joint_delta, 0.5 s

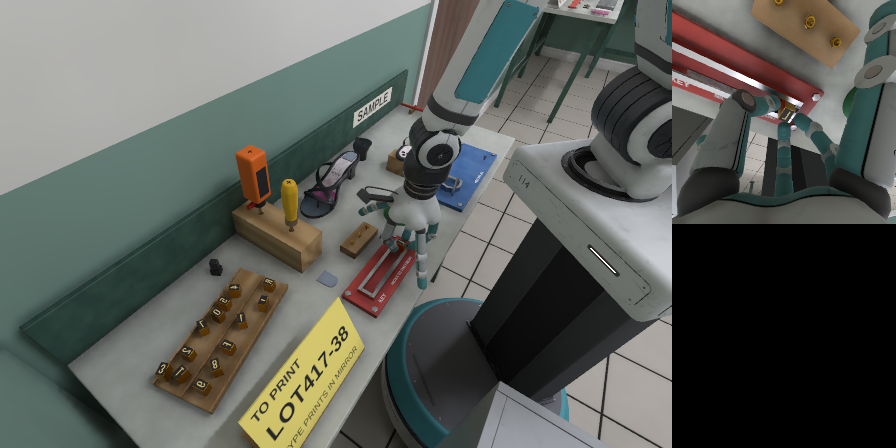R joints 18 21 145 -7 12 153, 347 -98 841, 1 -3 -100, -96 -27 -1, 26, tips 0 -21 147, 109 -35 133, 12 17 147, -12 17 147, -106 -35 135. Torso joints 694. Base. Camera 619 338 1379, -19 -68 -71, -97 23 4

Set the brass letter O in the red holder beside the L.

R499477503509520492501t500500500i504499497m500501500r500500500l496499496 B500500500
